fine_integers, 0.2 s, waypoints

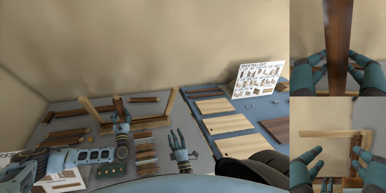R 289 -207 899, 100 -1 0, 0 0 -100, 67, tips 19 -41 131, 19 41 131, -19 42 131, -19 -41 131. L 443 79 963, 100 0 0, 0 -100 0, 36, tips 19 25 130, 19 -27 131, -19 -27 131, -19 25 130. Base. Camera 127 -12 1467, 63 -10 -77, -16 -99 0
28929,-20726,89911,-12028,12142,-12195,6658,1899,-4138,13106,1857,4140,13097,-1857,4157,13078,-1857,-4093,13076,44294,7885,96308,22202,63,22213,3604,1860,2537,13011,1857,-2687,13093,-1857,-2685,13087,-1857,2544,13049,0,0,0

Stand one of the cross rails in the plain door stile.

28931,-20744,89904,-12038,12139,-12201,6654,1897,-4138,13110,1857,4135,13092,-1857,4162,13074,-1857,-4124,13076,44261,7872,95573,22196,69,22213,2154,1861,-70,12007,1857,1448,11017,-1857,1518,10889,-1857,-1419,11012,-1,-1,-2
